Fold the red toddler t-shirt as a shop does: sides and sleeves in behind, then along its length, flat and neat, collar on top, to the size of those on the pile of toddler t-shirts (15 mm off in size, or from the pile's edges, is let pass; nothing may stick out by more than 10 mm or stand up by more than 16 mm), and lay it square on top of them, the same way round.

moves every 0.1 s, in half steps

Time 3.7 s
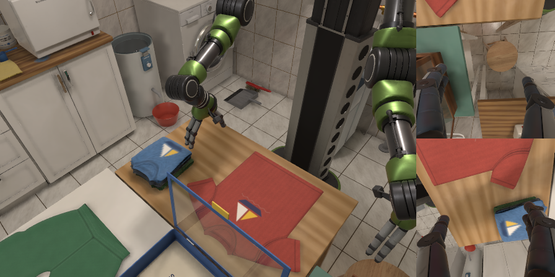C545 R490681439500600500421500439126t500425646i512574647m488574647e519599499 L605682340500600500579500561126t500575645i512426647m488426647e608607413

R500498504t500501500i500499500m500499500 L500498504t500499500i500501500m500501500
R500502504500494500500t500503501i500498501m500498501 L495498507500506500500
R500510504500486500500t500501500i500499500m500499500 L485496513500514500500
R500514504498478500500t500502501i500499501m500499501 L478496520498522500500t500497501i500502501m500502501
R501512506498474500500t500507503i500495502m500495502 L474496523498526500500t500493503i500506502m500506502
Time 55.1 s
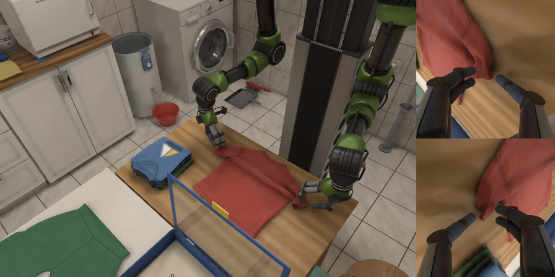C545 R498717463526585454542447426034t500474646i512525647m488525646e556656532 L573717391453585524576553461035t500527645i512475646m488475646e628657459

R482474506511490507500 L506474483493510489500
R482472502513488509500 L504472484493510487500
R484470498513486509500 L499470484493512487500
R485468493513484509500 L493468485491516487500
R487466485513482509500 L487466487491518487500
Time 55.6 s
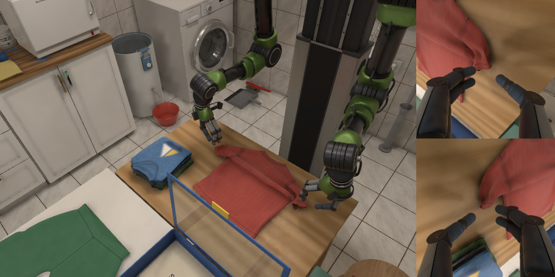C545 R494711463525590465553457426034t500474646i512525647m488525646e551657529 L573711387464591523576542451035t500527645i512475646m488475646e627658455

R488464481513482511500 L481464488491518487500
R488462475511480511500 L477462486491520487500
R485460473511480511500 L472460484489520489500
R485460469513480511500 L470460483489522487500
R485462467513478513500 L468462483489522487500
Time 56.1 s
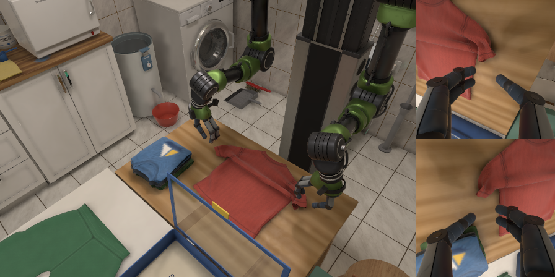C545 R490703457521595478567470432034t500474646i512525647m488525646e544659524 L568703383477595520571530436035t500527645i512475646m488475646e624659448

R485464463513478513500 L464464483489522487500
R485468463511478513500 L464468483489522487500
R485472463511478513500 L464472483489522489500
R487474465509478511500 L464474483487522491500
R487476463507478511500 L464474485487522493500
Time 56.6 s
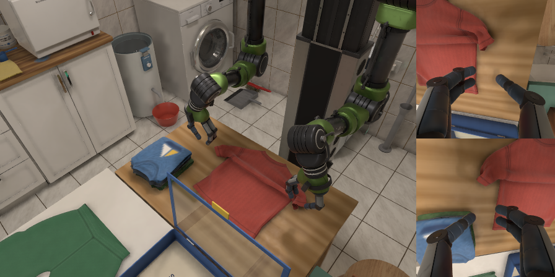C545 R487696449515598490580482443034t500474646i512525647m488525646e537660516 L560696379489598514561518423035t500527645i512475646m488475646e618660441

R489478463505478512500 L463476487487522493500
R491480463505478512500 L463480487489522493500
R491480463505478512500 L463482489489520495500
R491484463505480512500 L463484491489520495500
R491486465505482510500 L465486491489518495500
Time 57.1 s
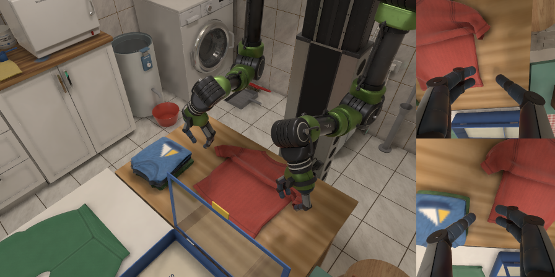C545 R484692440507600496589492456034t500474646i512525647m488525646e534659509 L551692376496600506548508413035t500527645i512475646m488475646e613660436

R493488467505484510500 L465488493491518495500
R495488468505484508500 L469490493491516495500
R495492472503486508500 L471492495494514497500
R496494474503488508500 L475492494494512497500
R498496482503490506500 L482494498496510498500
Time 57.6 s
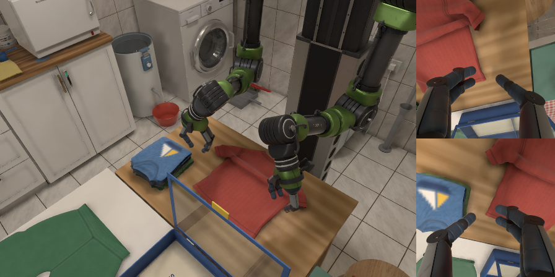C545 R482691433501600500594499466034t500474646i512525647m488525646e532659504 L544691374500600501538501407035t500527645i512475646m488475646e608659434

L490496499
L498498500498502500500
R500498500
hold
hold
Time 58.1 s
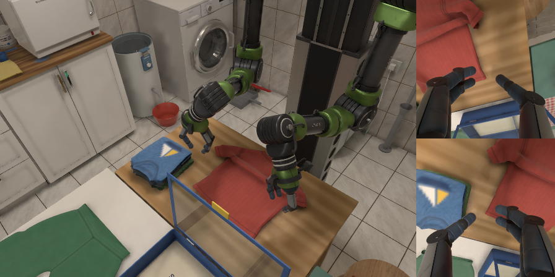C545 R482691432500600501595500468034t500474646i512525647m488525646e531659503 L544690374500600500536500407035t500527645i512475646m488475646e608659434

R502500498498502500500 L496502500500498500500
R501506494498506500500t500501500i500499500 L490506501500496500500t500499500
R503512488500508500500m500499500 L484510499500492500500t500498500i500502500m500502500
R502518482500510500500 L478516500500490502500t500494498i500505499m500505499
R502522478500514498500 L472520501502488502500t500498500i500502500m500502500
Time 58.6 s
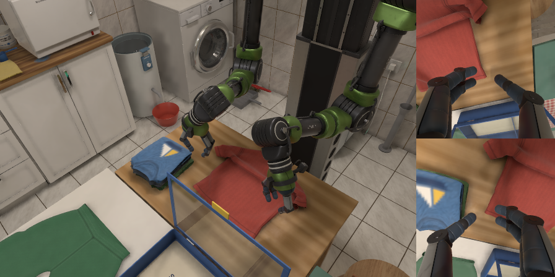C545 R482693430500600500593500463032t500475645i512524647m488524646e531658501 L540693373500600500541500409028t500523645i512478646m488477646e605659433

R502526476498516498500t500501500i500499500 L468524501502488502500t500500501
R504530474498518498500t500503500i500498500m500499500 L466528499502486502500t500502501
R503534472498520498500t500501500i500499500 L466532499500484502500t500500501
R503536472500522498500t500502500i500498500m500498500 L464536499500482502500
R503538472500524498500i500499500m500500501 L466540499502480500500t500499500
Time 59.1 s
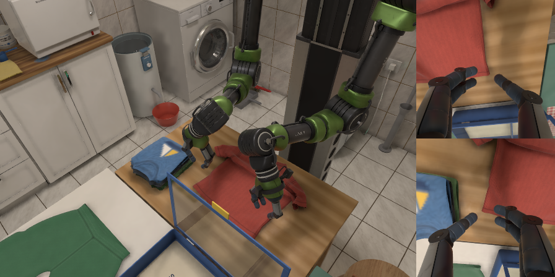C545 R482701423502600499586498449028t500477645i512522647m488523646e529657495 L532700373499600501552502414029t500524646i512477646m488477646e599657430

R504542474498524498500t500502500i500498500m500499500 L468542499502480502500i500501500m500501500
R504546476498524498500t500499500i500499500m500499500 L470544501502478502500
R504546480498524498500t500499500 L474546500502480502500
R504546484498524498500 L478546502502480502500
R503544488498524498500i500501500 L484546499500480502500
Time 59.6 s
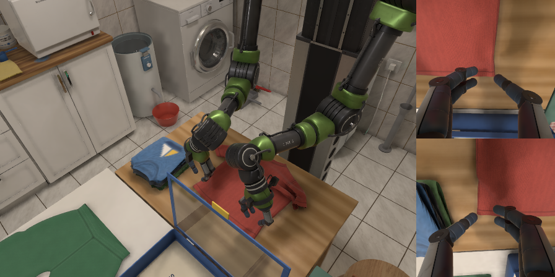C545 R483711418503600498575496434027t500477645i512521646m488522647e526655489 L526711373498600503565504424028t500523646i512478646m488478646e592655426

R503544492498520498500 L490544501500482502500
R503542494500516500500 L492542501500486502500
R504540496500510500500 L496540502500490502500
R504536498500506500500 L498538500500494500500
R502532500498504500500 L498534500500496500500
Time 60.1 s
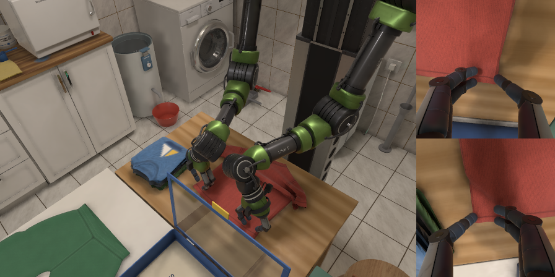C545 R484720416503600497568496427028t500477645i512522647m488522647e525654485 L524720373497600503571504430028t500523646i512478646m488478646e589654425

R502526500 L498528500500496500500
R502522500500504500500 L500522502
R502514500500502500500 L500514502
R502506502 L502508502
hold
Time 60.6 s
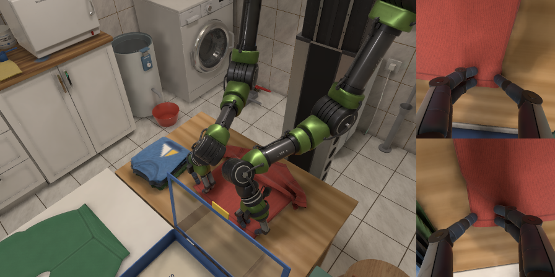C545 R484724416503600497567496426028t500477645i512522646m488522647e525654485 L524724373497600503572504431027t500523645i512478646m488478646e588654424

hold
hold
R502502500502500502500 L500502504500500498500m500499500
R504502498504500504500t500508497i500493498m500493498 L498502504498500496500t500492498i500506499m500506499
Rt500519493i500485495m500485495 L499502506t500481493i500514496m500514496
R504500498t500528486i500478491m500478491 L499502506t500472486i500522491m500522491
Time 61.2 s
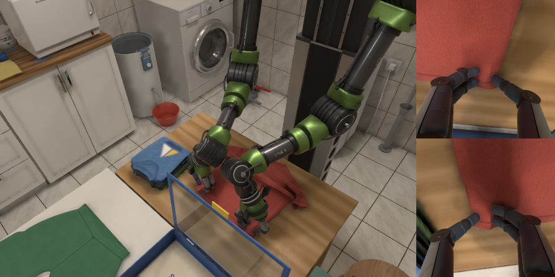C545 R484724416502600498567498426014t500485643i512516645m488516645e525653483 L524724373499600502572502431014t500515643i512484645m488483645e587653424

R504498500t500524488i500480492m500480492 L498500504t500475487i500521491m500521491
R504498500t500515493i500485495m500485495 L498498504t500485492i500515494m500515494
R504498500 L498498504t500488495i500513495m500512496
R504500498t500515493m500485494 L498498504i500514495m500513495
R504498498t500516491i500485493m500484493 L496498504t500486493i500515494m500514494
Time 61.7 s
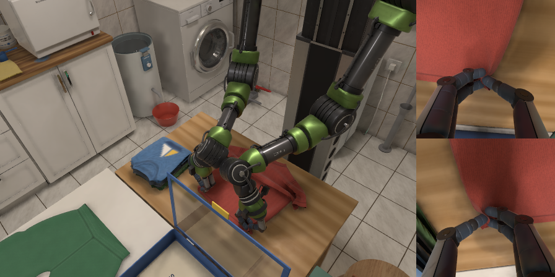C545 R485724415502600499567498426000t500495639i512507643m488508643e525653483 L523724374499600502572502431000t500503639i512492643m488492643e587653424

R504500498t500517491i500484493m500483493 L496498504t500485492i500516493m500515493
R504500498 Lt500484491i500517492m500516493
R504500498m500483492 L498500504
Rt500518490i500484492
hold
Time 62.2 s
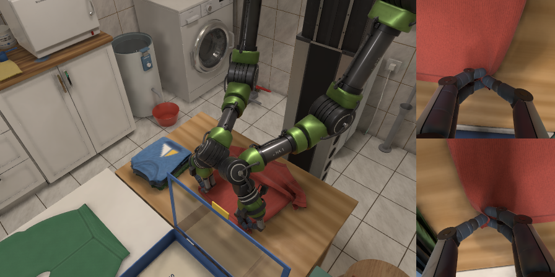C545 R485724415501600499567498426000t500495640i512507644m488507644e525653482 L522724374499600502572502431000t500503639i512493644m488493643e586653424

Ri500483492m500483492 Lt500483491m500516492
Rm500482491
Rt500519489 Li500517492
R500498502 L500498500t500483490i500518492
R498494500 L500494498i500518491m500517492
R494490497498498498500 L498490496
R489486493 L495486492500500502500i500518491
R485484489498498498500 L493484489
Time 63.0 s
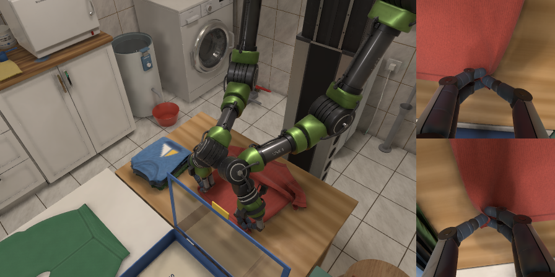C545 R484723414502600498568497426000t500496640i512507644m488507644e525653482 L522723373498600502572502431000t500503640i512492644m488493644e586653424

R485484487498498498500i500483491 L491482487502500502500t500482489m500517491
R483484488498496498500 L489484487502500502500
R481486486498496498500 L489488487502500504500
R478490484498496498500 L487490485
R478494482 L484494483502500502500
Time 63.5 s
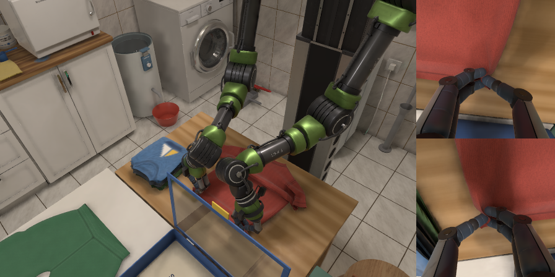C545 R480720410504600497569495428000t500496640i512507644m488507644e522651479 L519720370496600503572505431000t500503640i512492644m488493644e584652422

R478498480 L484496481
R478498480500498500500 L484500481
R478500480 L482500482
R478500478500496500500 L482502482
R478502480 L482500482
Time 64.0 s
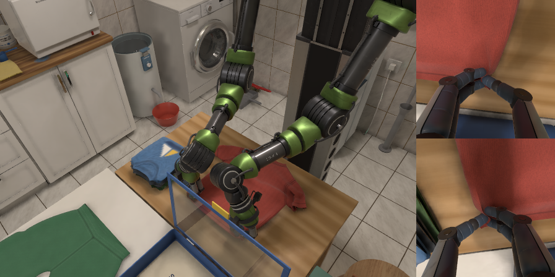C545 R475720405505600497570494429000t500496640i512507644m488507644e519648473 L515720366496600504572505431000t500503640i512492644m488493644e578649418

R480502480 L482502482
R480504482498498502500 L482502484
R482504482 L485504485
R482506484 L487506485
R487506485 L489506487
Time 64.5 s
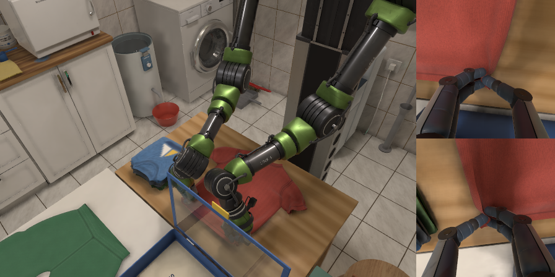C545 R470722401504600496572495430000t500496640i512507644m488507644e515644467 L511722362496600504572505431000t500503640i512492644m488493644e573645414

R489504489500498500500 L491504489
R493502495 L495502494
L498500498
hold
R500498502
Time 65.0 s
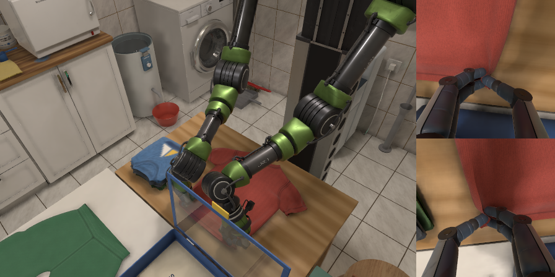C545 R468722399504600496572495431000t500496640i512507644m488507644e514642465 L509722360496600504572505431000t500503640i512492644m488493644e571643413

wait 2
R500500504t500512494i500489495m500488495
R498500504t500498501i500501500m500501500
R497502506t500487505i500510502m500510502
R497502506t500486505i500510502m500510502
R497500508t500484504i500514502m500513502
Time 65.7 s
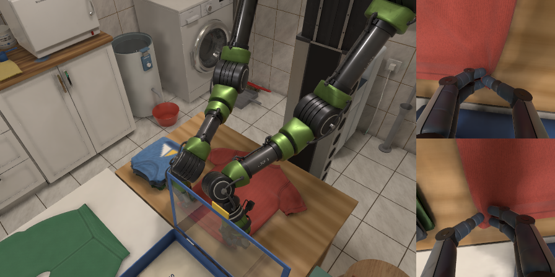C545 R468723400504600496572495431010t500486644i512514646m488514646e513642465 L509722360496600504572505431000t500503640i512493644m488493644e571643413

R497498508t500493501i500506501m500506501
R497498506t500493500i500507500m500507500
R497496506
R498484504500498500500
R501470506500496500500
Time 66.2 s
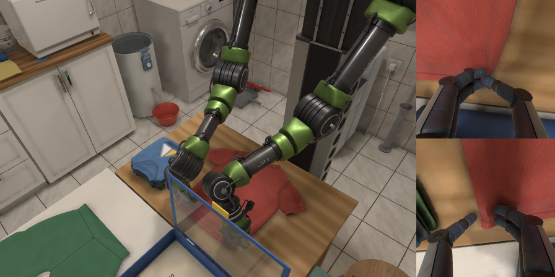C545 R467722401504600497572495431031t500475646i512523646m488523646e513642466 L509723360496600504572505431000t500503640i512493644m488493644e571643413

R505458506500492500500
R507454507500490500500
R509454509500490500500
R511456511500488500500
R515460515500486500500
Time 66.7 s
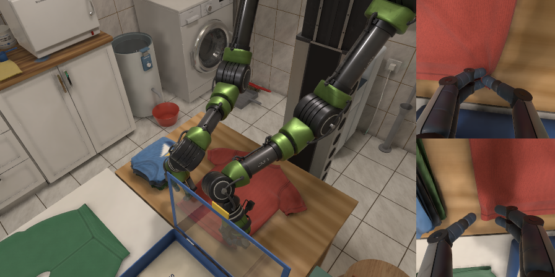C545 R468713402504600497577494436032t500475646i512524646m488524646e516646471 L509722360496600504572505431000t500503640i512493644m488493644e571643413

R522462516500482500500
R532464521500480500500
R540464524500478500500
R553464529500478500500
R561466532500478500500
